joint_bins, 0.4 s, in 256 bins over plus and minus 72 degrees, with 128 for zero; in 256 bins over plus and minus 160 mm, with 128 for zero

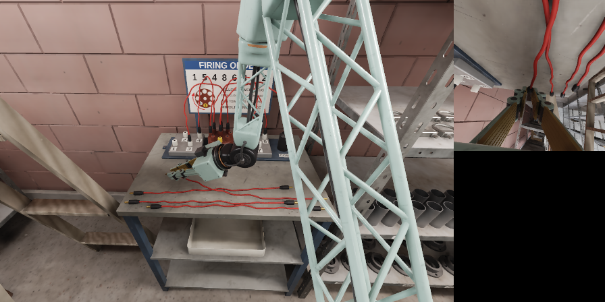R joints -4 34 138 119 54 3, 680 279 63, 42 73 -54, -88 46 -6, 15. Torso joints 28. Base. Head -12 37. Camera 65 192 612, 78 -17 -60, -21 -98 0

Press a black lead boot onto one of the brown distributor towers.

131 120 114 93 109 142 0 128 128 128 128 128 128
